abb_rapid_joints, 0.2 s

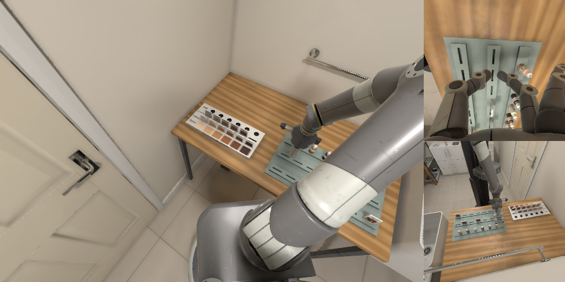R joints 62 36 30 123 -54 28 36, 440 -280 113, 9 -8 -99, 77 -62 12, 11, tips 0 -18 176, 30 122 159, 0 16 178, -30 124 157. Torso joints 797. Base. Camera 10 150 894, 55 -5 -84, -9 -100 0
MoveAbsJ [62.0,36.3,29.6,123.2,-53.7,28.0,36.3], vmax, fine, tool0;
g_MoveTo 10.6;
Set_thumb [0.0,-18.0,176.0];
Set_index [30.3,122.4,159.1];
Set_middle [0.0,15.9,178.4];
Set_ring [-30.3,124.3,156.9];
Set_torso [797.4];
Set_base [0.0,0.0,0.0];

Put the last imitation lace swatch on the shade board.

MoveAbsJ [70.5,36.8,30.2,122.7,-52.8,28.0,27.5], vmax, fine, tool0;
g_MoveTo 10.8;
Set_thumb [0.0,-17.4,176.0];
Set_index [30.3,125.6,155.9];
Set_middle [0.0,15.4,178.5];
Set_ring [-30.3,123.6,157.6];
Set_base [0.0,-0.1,0.0];
